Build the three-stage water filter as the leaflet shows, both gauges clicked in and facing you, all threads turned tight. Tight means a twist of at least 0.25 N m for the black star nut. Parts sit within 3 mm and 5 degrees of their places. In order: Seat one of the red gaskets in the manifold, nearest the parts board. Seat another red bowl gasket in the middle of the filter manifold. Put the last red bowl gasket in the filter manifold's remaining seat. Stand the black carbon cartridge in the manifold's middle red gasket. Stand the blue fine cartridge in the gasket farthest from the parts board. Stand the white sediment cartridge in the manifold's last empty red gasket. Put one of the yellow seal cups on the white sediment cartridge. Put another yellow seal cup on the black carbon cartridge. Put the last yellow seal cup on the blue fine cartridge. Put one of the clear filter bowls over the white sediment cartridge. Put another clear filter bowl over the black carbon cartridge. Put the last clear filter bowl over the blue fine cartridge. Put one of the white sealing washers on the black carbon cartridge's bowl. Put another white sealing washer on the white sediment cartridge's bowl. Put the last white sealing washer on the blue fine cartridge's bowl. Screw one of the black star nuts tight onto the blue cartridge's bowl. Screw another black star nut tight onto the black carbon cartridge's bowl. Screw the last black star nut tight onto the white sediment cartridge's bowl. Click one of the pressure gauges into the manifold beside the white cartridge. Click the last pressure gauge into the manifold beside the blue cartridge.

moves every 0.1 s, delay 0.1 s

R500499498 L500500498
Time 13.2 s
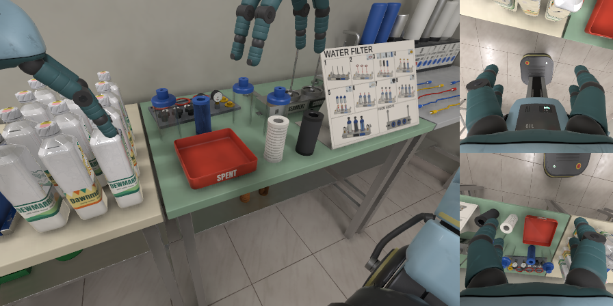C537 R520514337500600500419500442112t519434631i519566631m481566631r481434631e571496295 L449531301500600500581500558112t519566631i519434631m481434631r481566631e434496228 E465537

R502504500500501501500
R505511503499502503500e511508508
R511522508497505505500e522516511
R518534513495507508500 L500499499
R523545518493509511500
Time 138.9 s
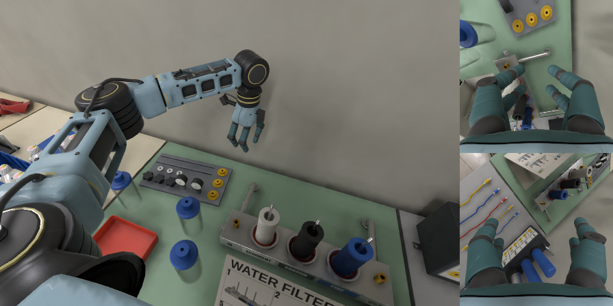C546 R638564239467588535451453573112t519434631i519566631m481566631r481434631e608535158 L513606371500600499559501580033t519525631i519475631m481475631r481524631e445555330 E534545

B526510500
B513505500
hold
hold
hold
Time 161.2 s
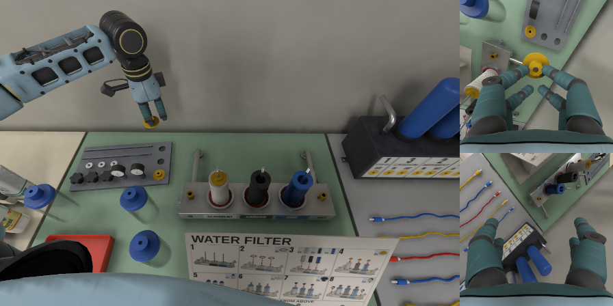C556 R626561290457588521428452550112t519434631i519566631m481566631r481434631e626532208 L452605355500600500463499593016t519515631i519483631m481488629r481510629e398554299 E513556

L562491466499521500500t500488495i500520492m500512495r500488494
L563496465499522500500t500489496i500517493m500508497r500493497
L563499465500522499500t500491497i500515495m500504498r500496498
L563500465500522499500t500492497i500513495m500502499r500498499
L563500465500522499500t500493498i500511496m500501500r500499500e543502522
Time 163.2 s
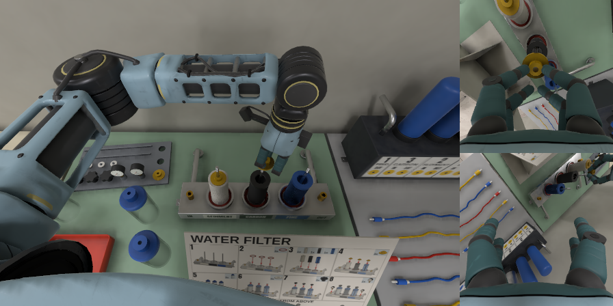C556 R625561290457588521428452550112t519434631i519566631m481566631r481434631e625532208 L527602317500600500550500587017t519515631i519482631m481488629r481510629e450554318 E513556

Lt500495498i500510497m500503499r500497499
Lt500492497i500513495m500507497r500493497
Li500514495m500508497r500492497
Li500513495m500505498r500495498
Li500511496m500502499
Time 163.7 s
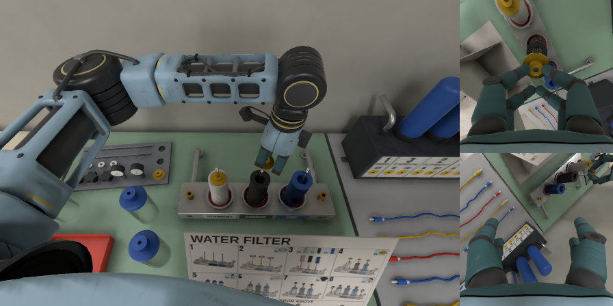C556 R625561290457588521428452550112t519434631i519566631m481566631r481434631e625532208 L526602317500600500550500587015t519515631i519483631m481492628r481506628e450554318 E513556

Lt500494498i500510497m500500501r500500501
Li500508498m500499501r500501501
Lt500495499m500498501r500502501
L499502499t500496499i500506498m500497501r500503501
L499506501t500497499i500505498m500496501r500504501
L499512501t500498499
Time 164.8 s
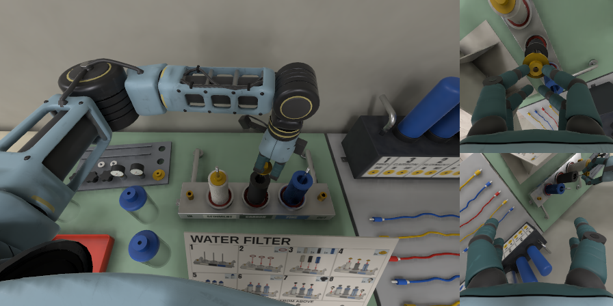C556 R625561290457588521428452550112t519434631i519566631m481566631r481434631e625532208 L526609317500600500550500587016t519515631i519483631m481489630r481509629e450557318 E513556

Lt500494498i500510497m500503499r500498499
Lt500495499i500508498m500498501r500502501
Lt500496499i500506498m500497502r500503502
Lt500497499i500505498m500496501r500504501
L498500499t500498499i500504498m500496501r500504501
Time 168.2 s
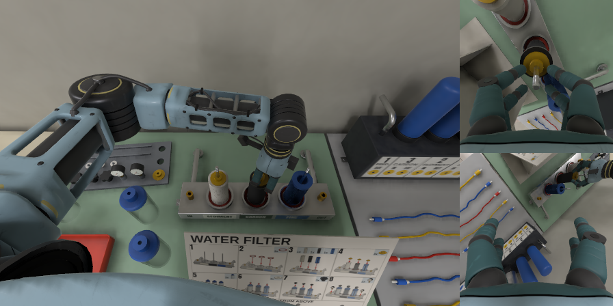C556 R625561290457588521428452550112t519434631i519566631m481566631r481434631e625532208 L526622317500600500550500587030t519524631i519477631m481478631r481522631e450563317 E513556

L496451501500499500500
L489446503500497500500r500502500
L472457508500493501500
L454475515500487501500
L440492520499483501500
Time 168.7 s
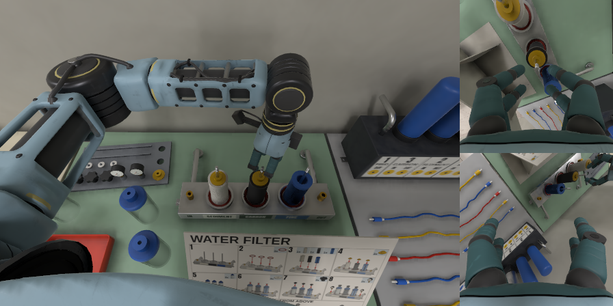C556 R625561290457588521428452550112t519434631i519566631m481566631r481434631e625532208 L522604319500600501546499589034t519525631i519475631m481475631r481525631e446556319 E513556

L434500522499481500500
L432504523500480500500e437499487
L432505522500480500500
L432505522500480501500
L432505522500480501500
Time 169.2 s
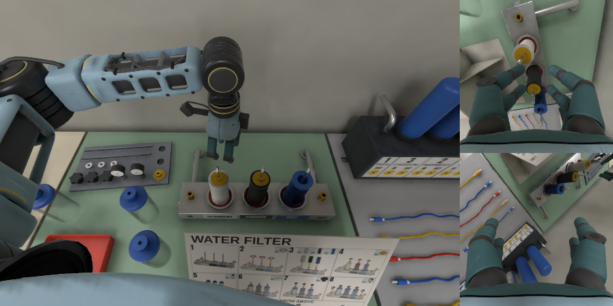C556 R626561290457588521428452550112t519434631i519566631m481566631r481434631e625532208 L496604328501600500521500598034t519525631i519475631m481475631r481525631e423555315 E513556

L432505522500480501500
L431505523500481501500
L432506522500481501500
L432508522500481501500
L435514521500481501500
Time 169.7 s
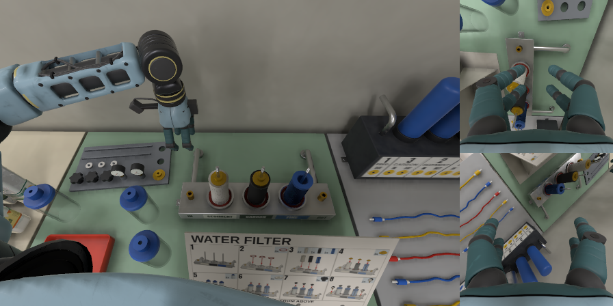C556 R626561290457588521428452550112t519434631i519566631m481566631r481434631e626532208 L472606336500600500496500600034t519525631i519475631m481475631r481525631e402555303 E513556

L438522520500482500500
L445534518500484500500
L452545515500487501500
L464555511501490501500e493507490
L474562507501493501500
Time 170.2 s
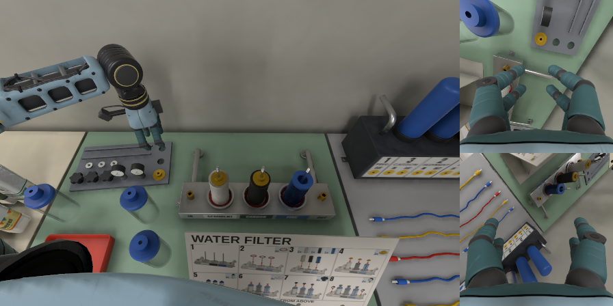C556 R626561290457588521428452550112t519434631i519566631m481566631r481434631e626532208 L446618344500600499471501596034t519525631i519475631m481475631r481525631e392556292 E513556

L485566504
L492568501
L497565499
L499560498501500500500
L500548498
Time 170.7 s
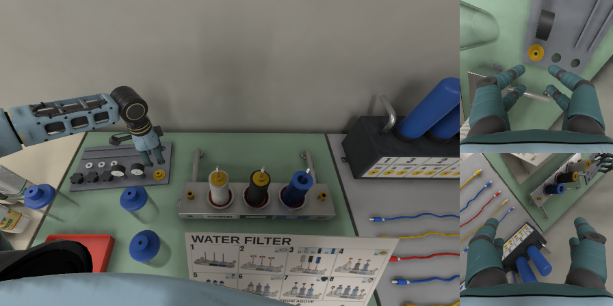C556 R626561290457588521428452550112t519434631i519566631m481566631r481434631e626532208 L441645346500600499466501594034t519525631i519475631m481475631r481525631e393562292 E513556

L501535498
L501521499
hold
hold
hold
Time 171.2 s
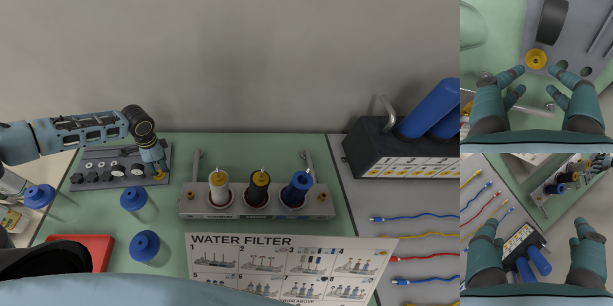C556 R626561290457588521428452550112t519434631i519566631m481566631r481434631e626532208 L441657346500600500466500594034t519525631i519475631m481475631r481525631e396567294 E513556

hold
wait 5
L500506499
L500513498
L500521498
L499524498
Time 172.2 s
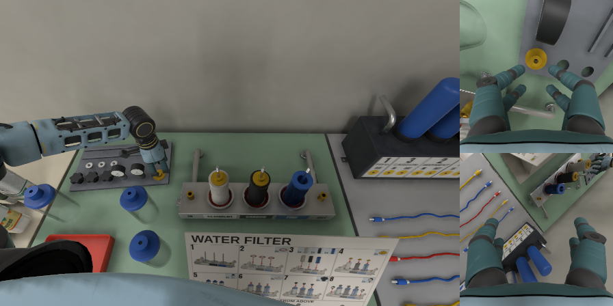C556 R626561290457588521428452550112t519434631i519566631m481566631r481434631e626532208 L441659346500600500466500594034t519525631i519475631m481475631r481525631e397568294 E513556

L500521499
L499516499
L499510499
Le503499504
hold
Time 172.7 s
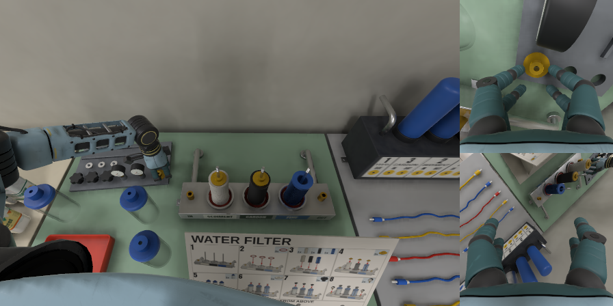C556 R626561290457588521428452550112t519434631i519566631m481566631r481434631e626532208 L441666345500600500466500594034t519525631i519475631m481475631r481525631e399572295 E513556

Lt500494500i500506500m500506500r500494500
Lt500499500i500502500m500502500r500498500
Lt500494499i500509498m500509498r500491498
Lt500495500i500505500m500505500r500495500
Lt500496500
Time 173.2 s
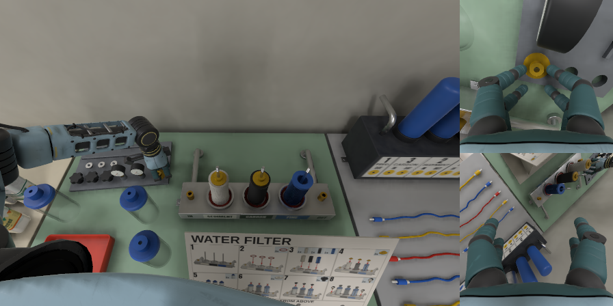C556 R626561290457588521428452550112t519434631i519566631m481566631r481434631e626532208 L441667345500600500466500594027t519522631i519479631m481478631r481521631e399571296 E513556

Lt500496501i500503501m500503501r500497501
Lt500499500i500502500m500502500r500498500
Lt500493498i500510497m500510497r500490497
Lt500489495i500517493m500516493r500484493
Lt500488495i500518492m500517493r500484493
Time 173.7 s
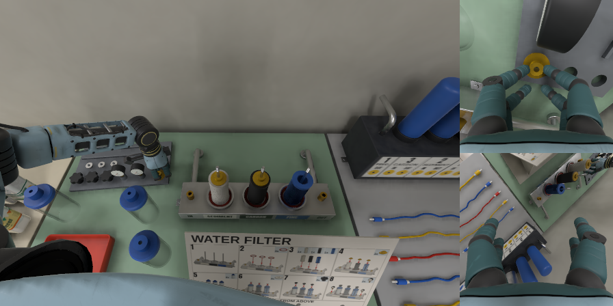C556 R626561290457588521428452550112t519434631i519566631m481566631r481434631e626532208 L441667346500600500466500594018t519517631i519483631m481485630r481515630e399571296 E513556

Lt500487496i500519492r500488495
Lt500488496
hold
hold
L500494499
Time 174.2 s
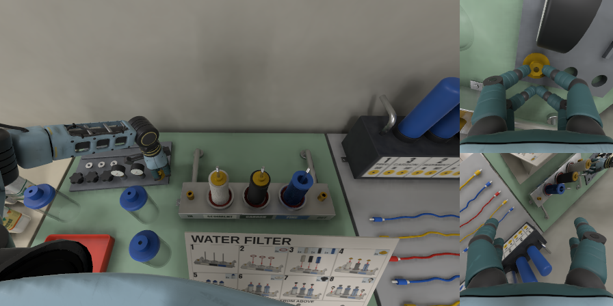C556 R626561290457588521428452550112t519434631i519566631m481566631r481434631e626532208 L441667345500600500466500594015t519515630i519484631m481494627r481506627e399571296 E513556

L500486499
L500475499
L500464499
L499451499
L499440499
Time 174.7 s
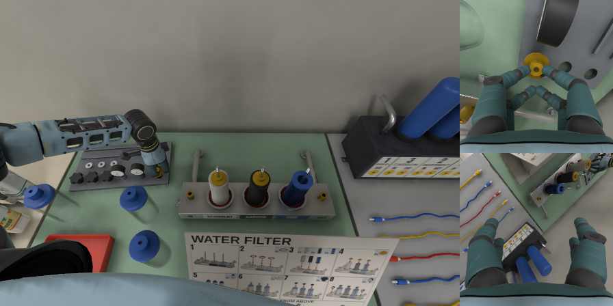C556 R626561290457588521428452550112t519434631i519566631m481566631r481434631e626532208 L441658345500600500466500594015t519515630i519484631m481494627r481506627e397568295 E513556

L499433499
L500429499
L501428499499499500500
L504427498499498500500
L510429497499496500500t500489496i500518493m500507497r500493497
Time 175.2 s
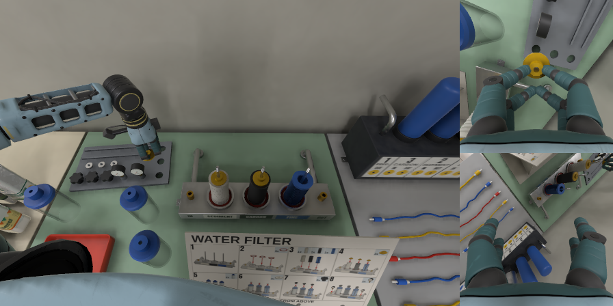C556 R626561290457588521428452550112t519434631i519566631m481566631r481434631e626532208 L441631346500600501465499594015t519515630i519484631m481494627r481506627e391559291 E513556

L519431495499493500500
L532439493499488500500e511487516
L544449491499483500500e519489524
L554464490499479500500t500490496i500517493m500506497r500494497
L560478488499477500500
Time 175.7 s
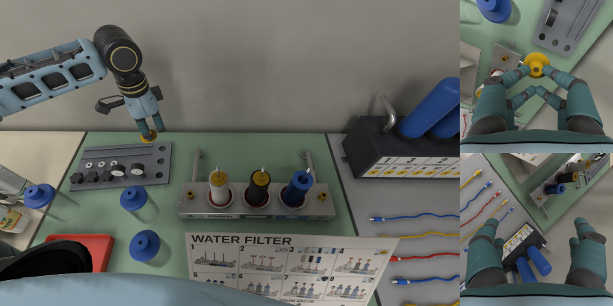C556 R626561290457588521428452550112t519434631i519566631m481566631r481434631e626532208 L453606344500600500452500588015t519515630i519484631m481494627r481506628e393553294 E513556

L563489487500476500500t500491497i500516494r500495498
L564495487500475500500i500516493r500495497
L563498486500475499500
L563499486500475499500e546501528
L562500485500475499500
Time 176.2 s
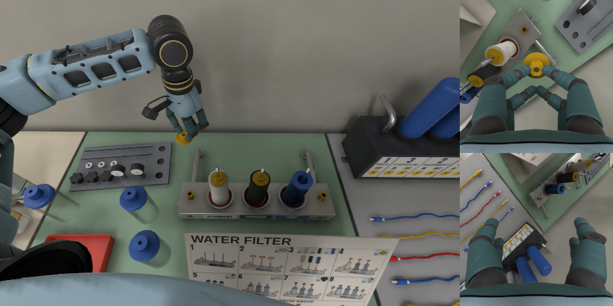C556 R626561290457588521428452550112t519434631i519566631m481566631r481434631e625532208 L478602339499600500425499566015t519516631i519484631m481494627r481506627e407554307 E513556

L562500486500475499500
L562500485500475499500t500489496i500518493m500507497r500493497
L562500485500475499500
L562500485500475499500
L562500485500475499500
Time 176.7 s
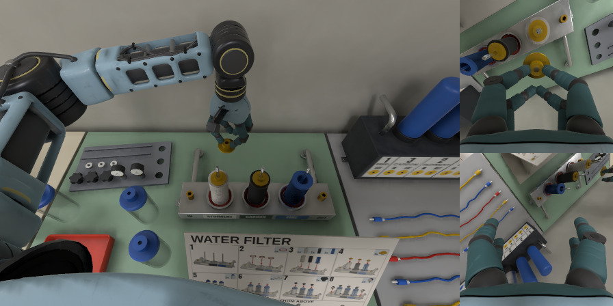C556 R626561290457588521428452550112t519434631i519566631m481566631r481434631e625532208 L504602334499600499407499537015t519516631i519485631m481494627r481506627e428555316 E513556

L561500484501475499500e558499504
L561500484501474499500t500490496i500516493m500506497r500494497e558497500
L561499484501474499500e560496496
L561499484500475499500t500491497i500515494m500505498r500495498e561498491
Re501503502 L558499485500477499500i500516494e558497488
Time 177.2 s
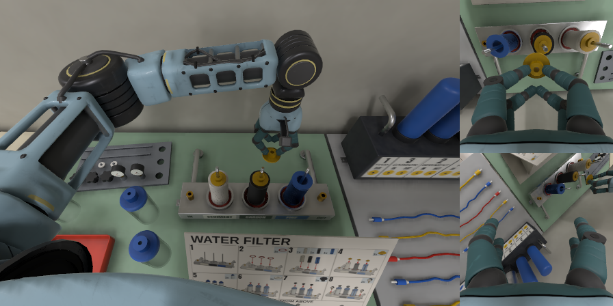C556 R625561290457588521428452550112t519434631i519566631m481566631r481434631e625532208 L529603329499600499400499501015t519516630i519484631m481494627r481506627e452555318 E513556

L552499485500479499500t500490496i500517493m500506497r500494497
L541500488501483499500i500516493
L530499491501487499500t500491497i500515494m500505498r500495498
L517500495501492499500
Lt500490496i500517492m500506497r500494497
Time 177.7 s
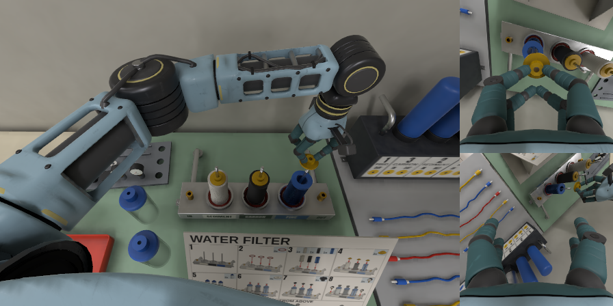C556 R625561290457588521428452550112t519434631i519566631m481566631r481434631e625532208 L548602324499600499403499476015t519516631i519484631m481494628r481506628e471553313 E513556

hold
Lt500491497i500516494m500505498r500495498
L499499499
Lt500489496i500518492m500508496r500492496
hold
Li500517493m500506497r500494497
Lt500490496i500516493
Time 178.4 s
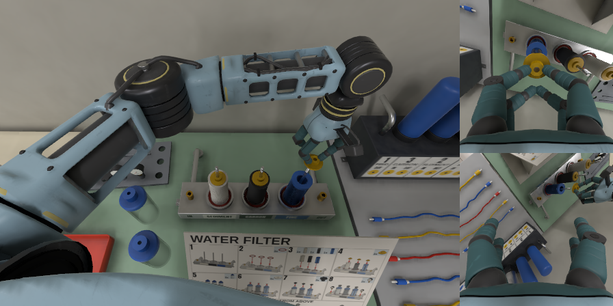C556 R625561290457588521428452550112t519434631i519566631m481566631r481434631e625532208 L550602324500600500403500474015t519516630i519485631m481494627r481506628e474553312 E513556

hold
Lt500490497m500505498
Lt500490496i500517493m500506497
Lt500489496m500507496r500493496
Lm500507497r500494497
L498500499m500506497
L498504499m500507497r500493497
L498509500
L498515500
L498519500
